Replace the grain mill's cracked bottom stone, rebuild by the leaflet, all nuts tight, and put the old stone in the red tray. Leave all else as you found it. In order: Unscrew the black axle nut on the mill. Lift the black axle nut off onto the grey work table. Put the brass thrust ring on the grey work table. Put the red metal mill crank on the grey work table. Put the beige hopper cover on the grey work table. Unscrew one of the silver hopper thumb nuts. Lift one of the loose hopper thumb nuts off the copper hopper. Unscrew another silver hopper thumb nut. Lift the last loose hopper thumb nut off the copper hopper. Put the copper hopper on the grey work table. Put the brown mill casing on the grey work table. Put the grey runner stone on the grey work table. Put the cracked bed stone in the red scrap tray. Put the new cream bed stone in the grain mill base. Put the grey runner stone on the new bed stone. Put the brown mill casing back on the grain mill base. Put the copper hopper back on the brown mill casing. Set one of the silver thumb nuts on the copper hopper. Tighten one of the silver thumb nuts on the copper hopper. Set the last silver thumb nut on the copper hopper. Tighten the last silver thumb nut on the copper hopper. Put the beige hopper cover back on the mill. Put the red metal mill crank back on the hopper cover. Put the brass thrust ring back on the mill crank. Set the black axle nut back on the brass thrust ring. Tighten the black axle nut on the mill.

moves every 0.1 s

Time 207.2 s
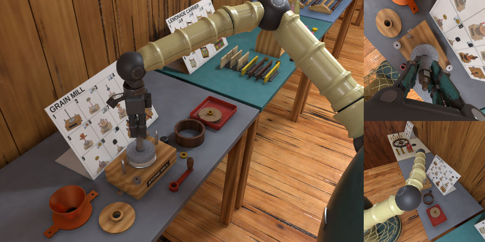C539 R465673450500600500491500600035e571597504

hold
R500500500
hold
hold
R500483500
R500466500e506489497
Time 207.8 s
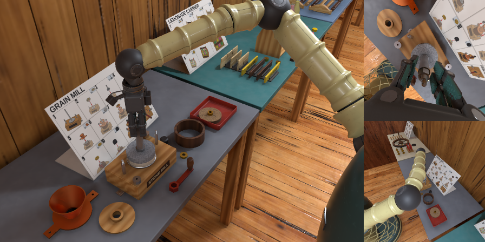C539 R465668450500600500491500600040e572596503

R501456500500498501500e507487497
R504458502500495500500e509488498
R512469508501493500500e515491504
R522482514501491501500e523496514
R532497521501488501500e531502525
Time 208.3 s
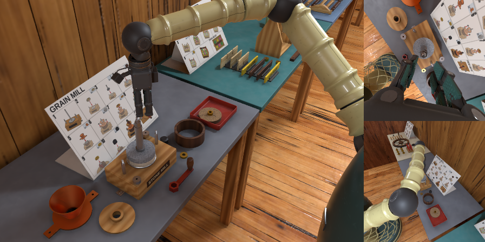C539 R470653453499600501481499598040e579590506

R539511526501485500500e535509531
R540522527501485500500e536514533
R538526526501485500500e536517532
R537529525502485500500e534520530
R537531524502485500500
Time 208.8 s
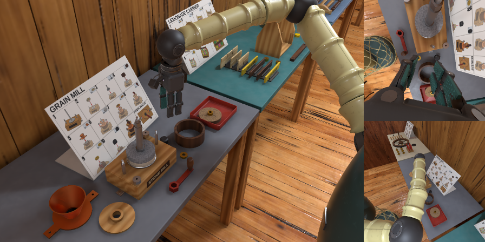C539 R493665469497600503452496587040e599598523

R536533523501485500500
R535533522501485500500
R534534522501485500500e534527524
R532536522501485501500e534530523
R531538521502485501500e533530520
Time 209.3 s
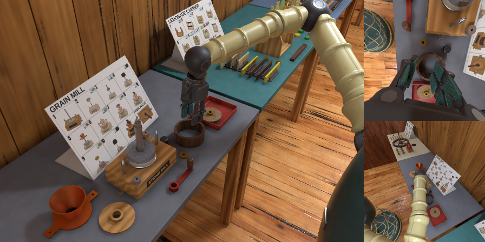C539 R511685482494600504429493570040e618612536

R530538519502485500500e531528517
R523534515501487500500e524524513
R515528511501490500500e516518509
R508517505501495500500
R502505501
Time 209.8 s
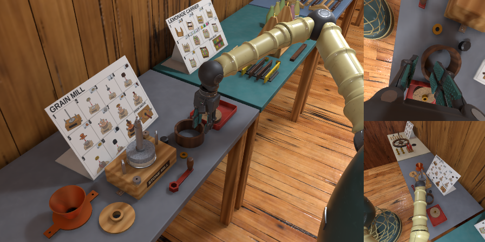C539 R520699488493600505417491556040e629624543

hold
hold
R500499499500500500487
hold
hold
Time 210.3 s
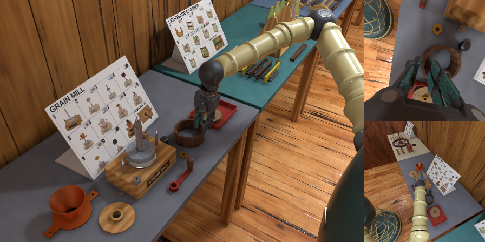C539 R520699488493600505418491556027e629624543

hold
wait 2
R498512499
R497524499
R497524500
R499517500
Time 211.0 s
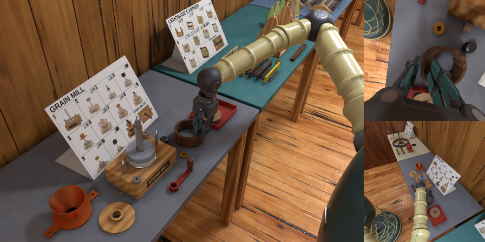C539 R519707488493600505418491556027e627625543

R500508499
R500502499
hold
hold
R500500500500500500473
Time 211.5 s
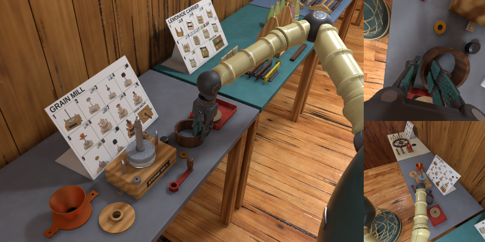C539 R519709488493600505418491556027e626625543

hold
hold
hold
hold
hold
R499482498e502497499
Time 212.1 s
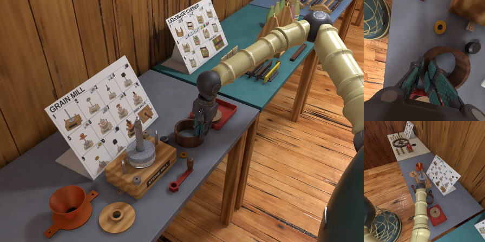C539 R519708488493600505418492556013e626625543

R498464496e503490497
R495452493e500484495
R490449490e493479492
R485450486e487476489
R483452482e483475487
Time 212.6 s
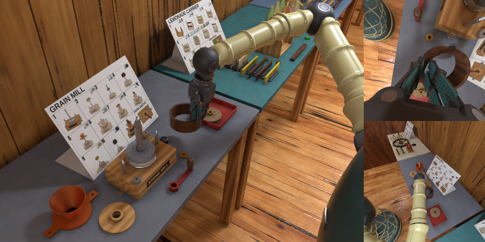C539 R515685484493600505417491556013e625617539

R481453480e479474485
R480455478e478473484
R477458475e476474482
R475460474e474474480
R474462472e472475478
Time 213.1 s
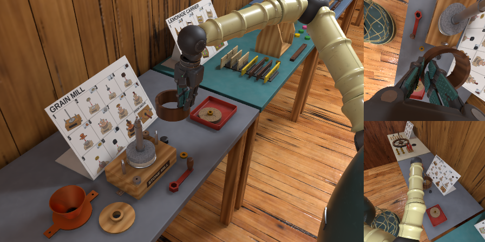C539 R502659470493600505418492556013e612602530

R473463471e471476476
R472465470e470478475
R471467469e470479473
R469471467e468481471
R468475466e467484470
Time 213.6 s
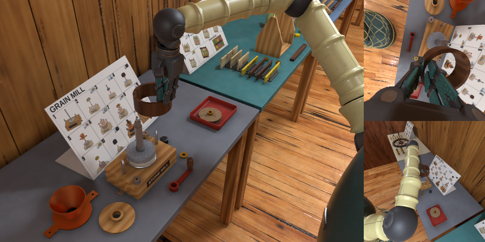C539 R486642453493600505417492556013e595590515

R470485467e469488472
R473496471e472493476
R482512481e480501487
R491527491e488507498
R498537497e493512505
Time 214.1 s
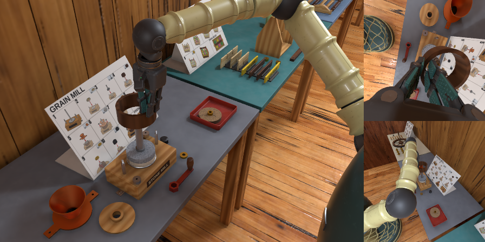C539 R476647442493600505418491556013e582588505

R500540500e495514508
R501541500e495514508
R501541500e494513506
R501540499e493514505
R500538499e493514505
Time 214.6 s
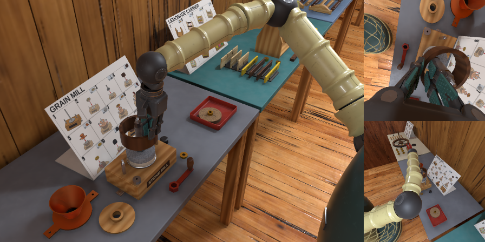C539 R476670442493600505417492556013e578596509

R500532500e495511504
R501523500e496508503
R501511499
hold
hold
hold
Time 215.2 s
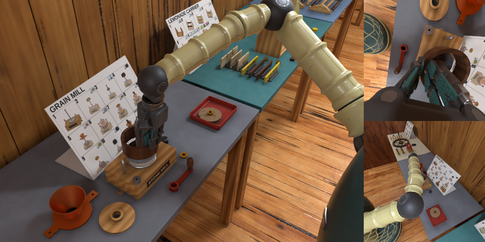C539 R476678442493600505418491556013e576599510

hold
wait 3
R500506500
R499513500
R499519500
R500521500
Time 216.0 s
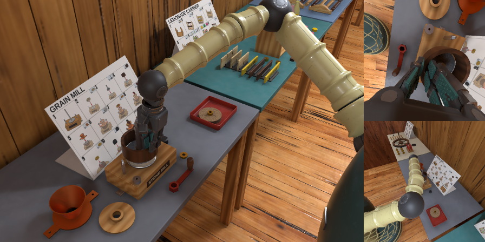C539 R476683442493600505418491556013e575601510

R501519500e496509502
R501515499e496509502
R500512500
R500509500
R500505499
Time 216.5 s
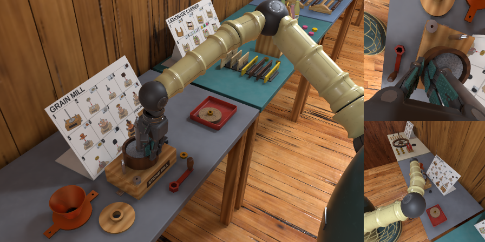C539 R476691442493600505417492556013e573604511

hold
hold
R500501500500500500514
hold
hold
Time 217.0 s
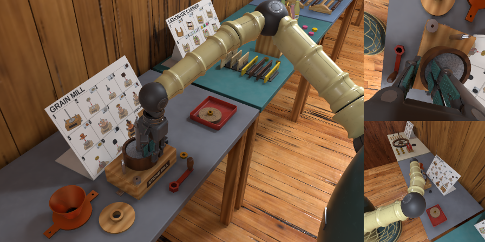C539 R476692442493600505417491556027e573604511

hold
hold
hold
R501480498
R501460497500500499500e508486497
R500448494e507484495
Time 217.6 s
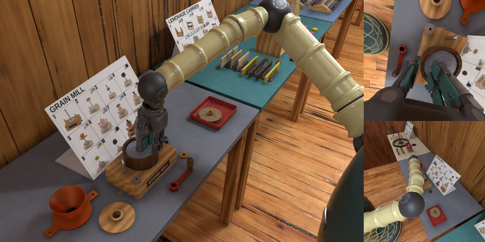C539 R476680442493600505417492556027e575601510

R496447492499500499500e504482491
R488448489499500499500e497481484
R481451485499500499500e489484478
R471462479e478488471
R461474475500500499500e468494465
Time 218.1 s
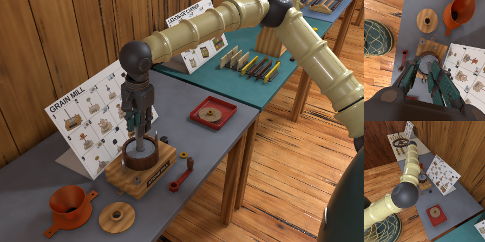C539 R466656433495600503417494556027e571592501

R455491472500500498500e461502462
R453505472e459509461
R453516473499500499500e459515462
R454521475e461520464
R455527477e463523465
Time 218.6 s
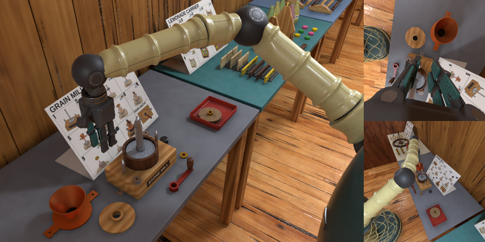C539 R441660419498600501417498556027e549598480

R457531477500500500500e465526464
R459533478e466529464
R460536479500500500500
R462539481
R464540482500500500500
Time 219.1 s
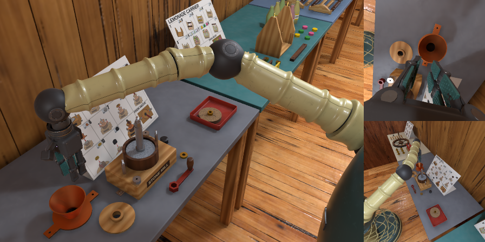C539 R420679407500600501417500556027e531614459

R471538486
R480533490500500501500
R490520495
Re498507500
hold
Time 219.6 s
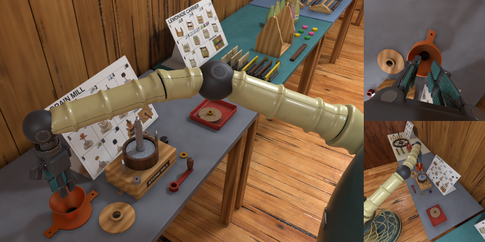C539 R412689404500600500417500556027e524625448

hold
hold
hold
R500500500500500500540
R500500500500500500540
R500500500500500500540
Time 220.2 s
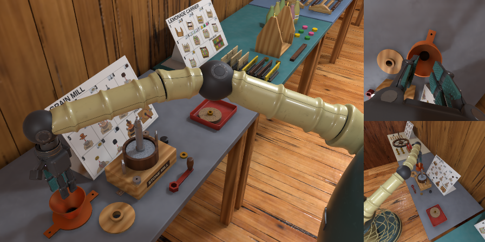C539 R412690404500600500417500556048e524626448

R500499500500500500540
R500499500500500500540
R500500500500500500531
hold
hold
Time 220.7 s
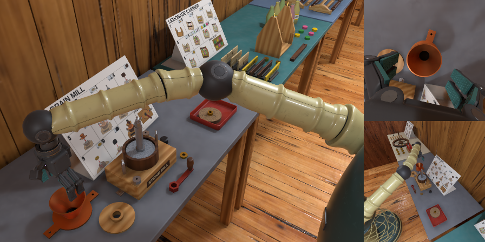C539 R412690404500600500417500556112e524626448

hold
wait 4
R501513499
R501528499
R500535500500501500500
R499532500
